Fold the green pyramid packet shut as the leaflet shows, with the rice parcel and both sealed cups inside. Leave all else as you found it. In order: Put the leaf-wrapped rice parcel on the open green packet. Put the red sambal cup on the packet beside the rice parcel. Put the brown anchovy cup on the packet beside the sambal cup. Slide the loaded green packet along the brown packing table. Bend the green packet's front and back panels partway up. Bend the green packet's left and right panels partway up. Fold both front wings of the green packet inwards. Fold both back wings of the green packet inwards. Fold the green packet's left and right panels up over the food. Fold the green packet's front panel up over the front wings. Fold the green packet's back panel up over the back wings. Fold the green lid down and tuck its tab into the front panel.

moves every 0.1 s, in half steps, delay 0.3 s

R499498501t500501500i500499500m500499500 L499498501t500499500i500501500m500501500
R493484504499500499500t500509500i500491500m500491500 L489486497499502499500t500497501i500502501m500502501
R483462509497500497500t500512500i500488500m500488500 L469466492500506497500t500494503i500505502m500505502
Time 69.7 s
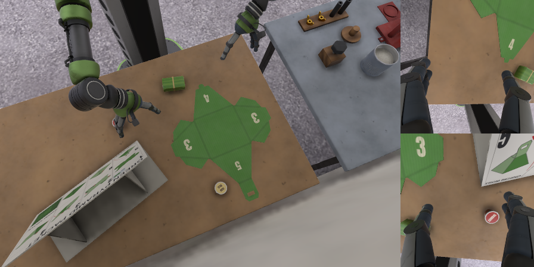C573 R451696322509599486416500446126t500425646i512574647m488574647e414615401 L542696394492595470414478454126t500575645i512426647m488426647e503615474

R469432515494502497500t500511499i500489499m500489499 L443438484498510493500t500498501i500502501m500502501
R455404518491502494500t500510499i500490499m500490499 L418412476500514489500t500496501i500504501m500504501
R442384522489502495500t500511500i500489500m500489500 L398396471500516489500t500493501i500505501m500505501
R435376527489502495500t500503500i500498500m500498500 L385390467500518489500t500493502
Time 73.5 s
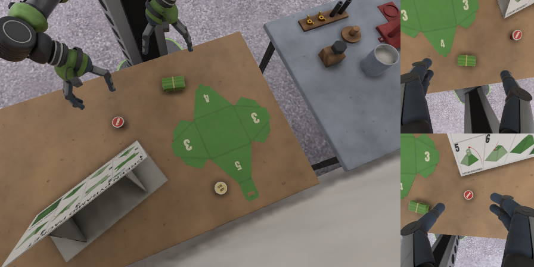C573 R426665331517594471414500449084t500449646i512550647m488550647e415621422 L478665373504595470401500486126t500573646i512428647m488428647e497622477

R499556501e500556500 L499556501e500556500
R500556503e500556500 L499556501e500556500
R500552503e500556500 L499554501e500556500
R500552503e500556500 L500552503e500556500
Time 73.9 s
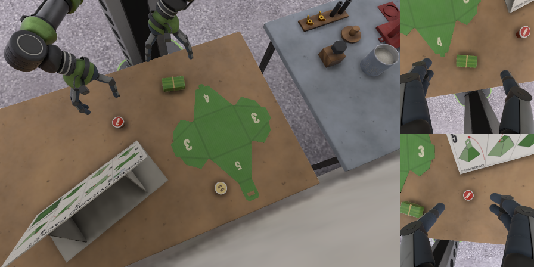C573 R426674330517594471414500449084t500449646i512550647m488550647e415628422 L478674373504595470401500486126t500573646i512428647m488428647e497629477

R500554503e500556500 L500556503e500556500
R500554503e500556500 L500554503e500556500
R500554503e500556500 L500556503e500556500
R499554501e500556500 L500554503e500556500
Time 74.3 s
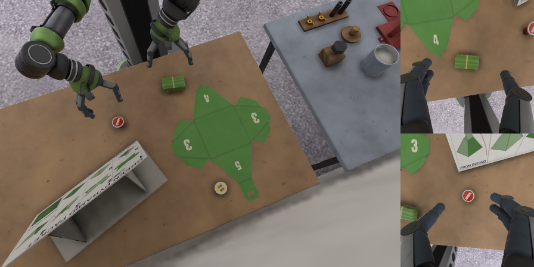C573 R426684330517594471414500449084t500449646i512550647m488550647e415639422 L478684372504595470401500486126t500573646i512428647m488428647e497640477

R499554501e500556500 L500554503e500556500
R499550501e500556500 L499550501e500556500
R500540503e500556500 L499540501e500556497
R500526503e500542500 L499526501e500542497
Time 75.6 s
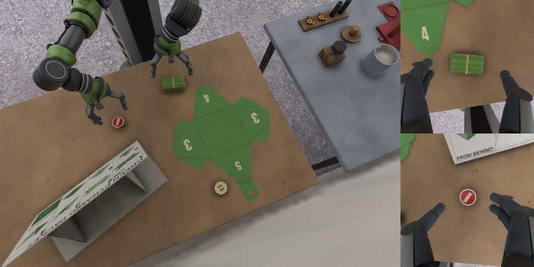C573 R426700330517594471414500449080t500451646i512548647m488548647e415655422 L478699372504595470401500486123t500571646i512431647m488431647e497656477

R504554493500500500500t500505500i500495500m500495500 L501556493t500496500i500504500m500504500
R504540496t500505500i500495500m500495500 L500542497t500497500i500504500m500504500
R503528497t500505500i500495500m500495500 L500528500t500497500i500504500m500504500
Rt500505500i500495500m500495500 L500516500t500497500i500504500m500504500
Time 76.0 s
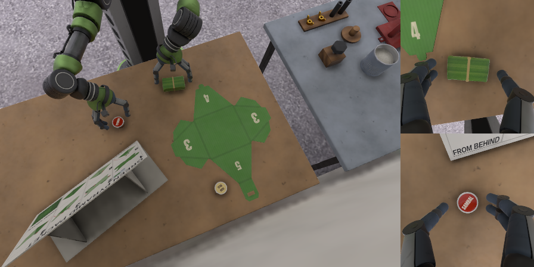C573 R427711328516594472413500450067t500457646i512541647m488541647e415655421 L479711370504595470401500486111t500565646i512437647m488437647e497656476

Rt500505500i500495500m500495500 Lt500497500i500504500m500504500
Rt500505500i500495500m500495500 Lt500497500i500504500m500504500
Rt500505500i500495500m500495500 L500500503t500497500i500504500m500504500
Rt500505500i500495500m500495500 Lt500497500i500504500m500504500
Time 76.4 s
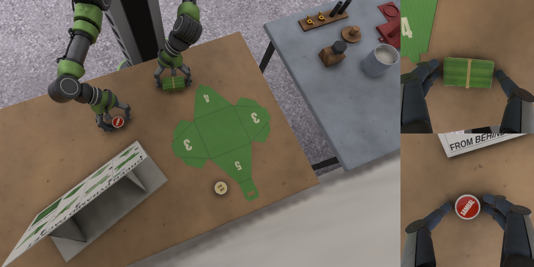C573 R427715328517594472414500450057t500462646i512536647m488536647e415655420 L479714370504595470401500486103t500561646i512441647m488441647e497656475

Rt500505500i500495500m500495500 Lt500497500i500504500m500504500
Rt500505500i500495500m500495500 Lt500497500i500504500m500504500
Rt500506500i500495500m500495500 Lt500497500i500504500m500504500
Rt500506500i500495500m500495500 Lt500497500i500504500m500504500
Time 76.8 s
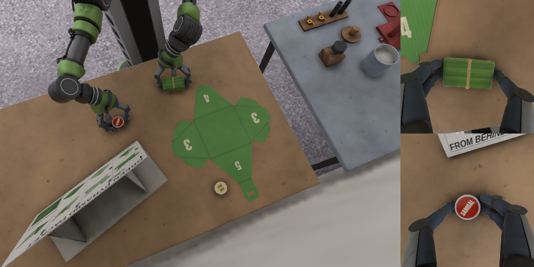C573 R427715328517594472414500450044t500469646i512530647m488530647e415655420 L479715370504595470401500486094t500557646i512447647m488447647e497656475

Rt500506500i500495500m500495500 L500494503t500497500i500504500m500504500
Rt500501500i500499500m500498500 L504470501t500502500i500504500m500504500
R500496503t500504498i500498499m500498499 L511440497500498500500t500499500i500501500m500501500
R502472507t500507497i500495498m500495498 L538414475500490500500t500494500i500503500m500503500
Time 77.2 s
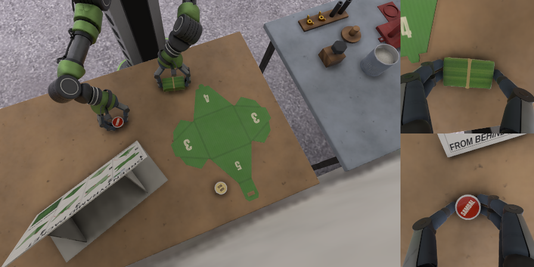C573 R427715328517594472414500450034t500474646i512525647m488525647e415655420 L479715370504595470401500486088t500555646i512450647m488450647e497656475

R509444517500498500500t500510497i500493498m500493498 L564400451500482500500t500489500i500505500m500505500
R533416529500490500500t500508498 L593406423500478500500t500490500i500507500m500507500
R562400543500484500500 L611422407499476499500t500492500i500508500m500508500
R590400556500478500500 L621442397499476499500t500499500i500503500m500502500
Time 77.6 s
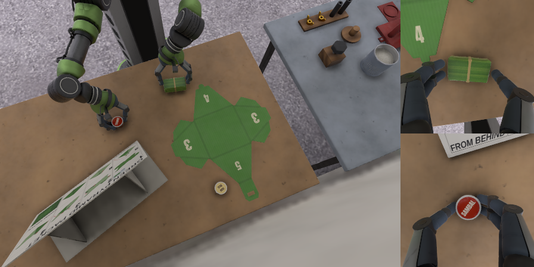C573 R428713328517594472414500450032t500476645i512525646m488525646e415655420 L482706368505595470401500484084t500553646i512452647m488452647e497656475

R580424549500482500500 L598464419500480500500t500496500i500505500m500505500
R552456533 L560480452500488500500t500496500i500505500m500505500
hold
R506492506 Lt500495500i500505500m500505500
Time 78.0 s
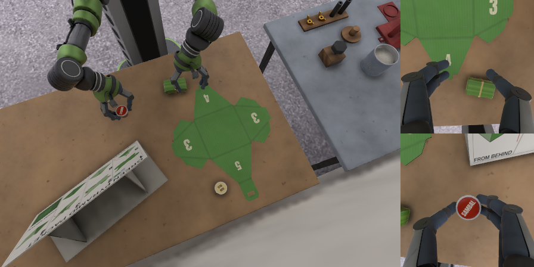C573 R437699334518595473418500443031t500476645i512524646m488525646e414655425 L499694353508595471404500472069t500545646i512459647m488459647e499654462

L500498500t500495500i500505500m500505500
Lt500495500i500505500m500505500
Lt500495500i500505500m500505500
Lt500494500i500505500m500505500
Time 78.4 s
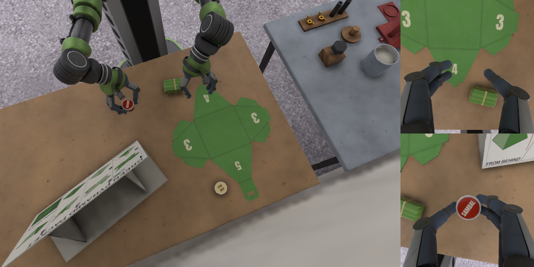C573 R442695337519595474420500440031t500476645i512524646m488525646e412654427 L504692349509595472405500468058t500539646i512465647m488465647e501653455

L500498503t500494500i500505500m500506500
Lt500494500i500506500m500506500
Lt500494500i500506500m500506500
Lt500494500i500506500m500506500
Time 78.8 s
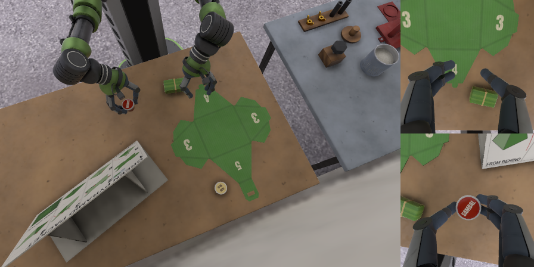C573 R442695337520595474420500440031t500476645i512524646m488525646e412654427 L504693349509595471405500468044t500532646i512471647m488471647e501653455

R500498503 Lt500494500i500506500m500506500
Lt500494500i500506500m500506500
Lt500494500i500506500m500506500
Lt500494500i500506500m500506500
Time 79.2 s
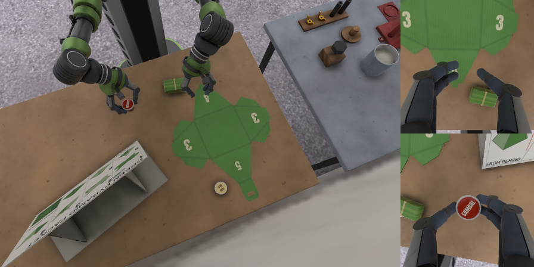C573 R442695337520594474420500440031t500476645i512524646m488525646e412654427 L504692349509595471405500468032t500526646i512477647m488477647e501653455

Lt500494500i500506500m500506500
Lt500494500i500506500m500506500
Lt500494500i500506500m500506500
Lt500494500i500506500m500506500
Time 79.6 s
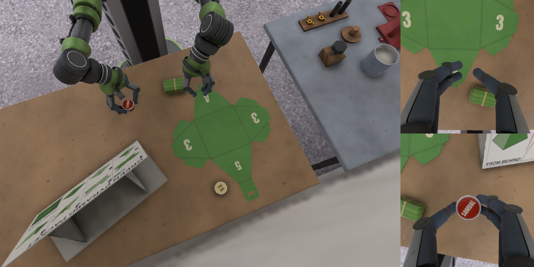C573 R442695337520594474420500440031t500476645i512524646m488525646e412654427 L504692349509595471405500468016t500517646i512485647m488485647e501653455

Lt500494500i500506500m500506500
Lt500507499i500492499m500492499
Lt500516499i500488499m500485499
Lt500522500i500474500m500478500
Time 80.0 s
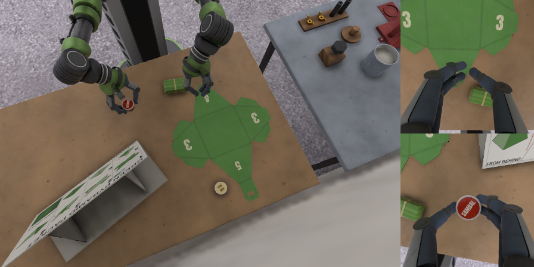C573 R442695337520594474420500440031t500476645i512524646m488525646e412654427 L504692349509595471405500468002t500510646i512492647m488492647e501653455

Lt500524500i500471500m500476500
Lt500528500i500474501m500471500
Lt500526500i500471500m500475501
Lt500530500i500472500m500468500
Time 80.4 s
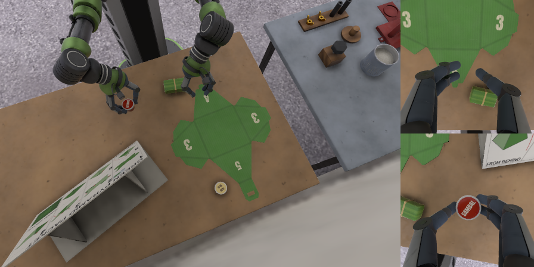C573 R442695337520594474420500440031t500476645i512524646m488525646e412654427 L504692349509595471405500468036t500528646i512475647m488476647e501653455

Lt500523500i500473499m500472499
Lm500481499
L499500504t500505499i500497499m500497499
L483502517500502500500t500499499
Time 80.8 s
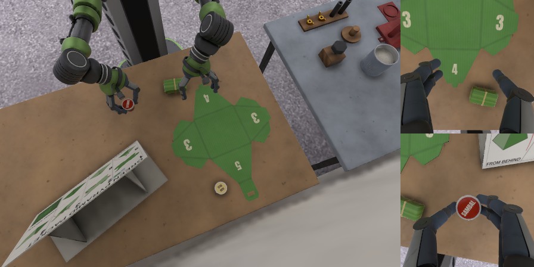C573 R442695337520594474420500440031t500476645i512524646m488525646e412654427 L504692349509595471405500468106t500563647i512439648m488440648e501653455

L461504535500506500500
L432510559500512500500t500498500
L407516579500516500500
L398522588500518500500
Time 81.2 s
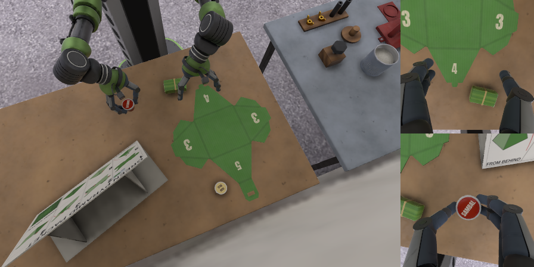C573 R442695337520595474420500440031t500476645i512524646m488525646e412654427 L503693350509595471405500468122t500570646i512432647m488432647e501653455

L403526584500518500500
L422526566500514500500
L444522549500510500500
L465516530
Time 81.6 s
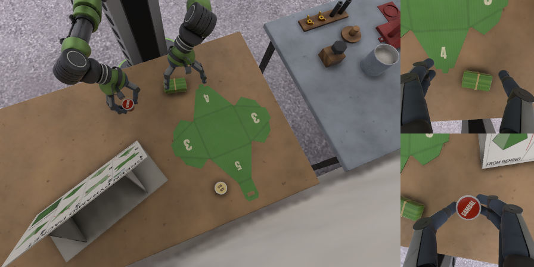C573 R442695337520594474420500440031t500476645i512524646m488525646e412654427 L487696363507595471403500478120t500569646i512432647m488432647e497656469

L481510520
L490504510499502501500
hold
hold
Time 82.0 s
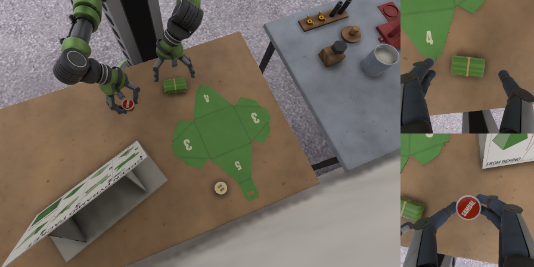C573 R442695337520595474420500440031t500476645i512524646m488525646e412654426 L480699369506595470402501482120t500569646i512432647m488432647e497656474

Rt500506499m500492498
hold
hold
L500518500500502500500t500496500i500505500m500504500
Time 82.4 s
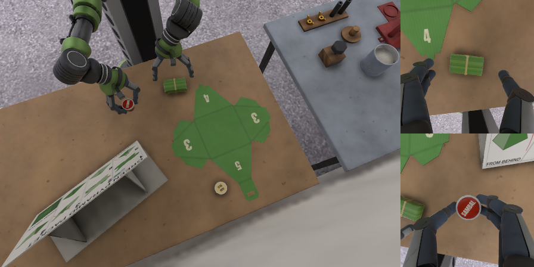C573 R442695337520594474420500440031t500476645i512524646m488525646e412654426 L479699370505595470402500482120t500569646i512432647m488432647e497656476

L501538499
L503558497t500496500i500504500m500504500
L503564497500502500500t500496500i500504500m500504500
L503562497t500496500i500504500m500504500
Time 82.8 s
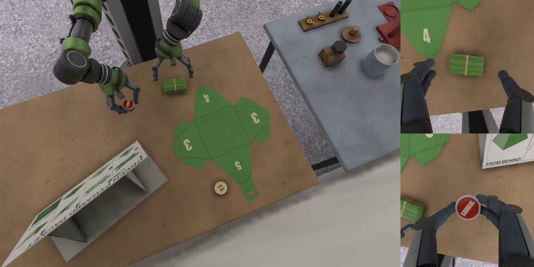C573 R442695337520594474420500440032t500475645i512524646m488524646e412654427 L479702370505595470401500483113t500566646i512436647m488436647e497656475

L501554496500502500500t500496500i500504500m500504500
L501540496t500496500i500504500m500504500
L500528497t500496500i500504500m500504500
Lt500496500i500504500m500504500
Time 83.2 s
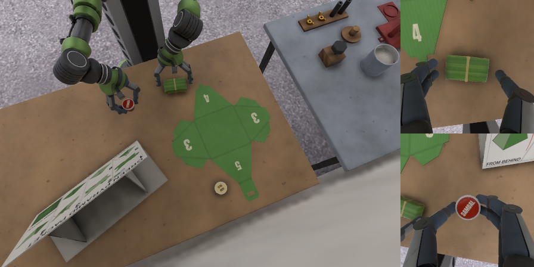C573 R442695337520595474420500440032t500475645i512524646m488524646e412654427 L480710369505595470401500484105t500562646i512440647m488440647e497656475

L500506500t500496500i500504500m500504500
Lt500496500i500505500m500504500
Lt500496500i500505500m500504500
Lt500496500i500505500m500504500
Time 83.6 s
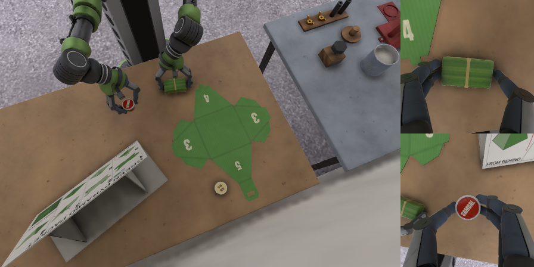C573 R442695337520595474420500440032t500475645i512524646m488524646e412654427 L480715368505595470401500484095t500556646i512445647m488445647e497656474

Lt500496500i500505500m500504500
Lt500501500i500499500m500504500
Lt500499500i500501500m500501500
Lt500495500i500504500m500503500
Lt500490500i500507500m500505500
Lt500490500i500507500m500506500
Lt500490500i500509500m500508500
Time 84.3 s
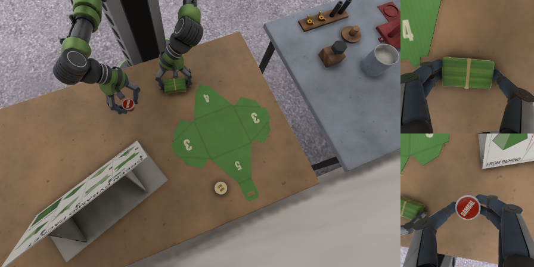C573 R442695337520595474420500440032t500475645i512524646m488524646e412654427 L480715368505595470401500484087t500553646i512449646m488449647e497656474

L500492503t500490500
L501480504m500508500
R511492508500498500500 L506460503500498500500
R530480518500494500500 L513438498500496500500
R560462533500488500500 L531422480500490500500
R589448549500482500500 L557412455500486500500
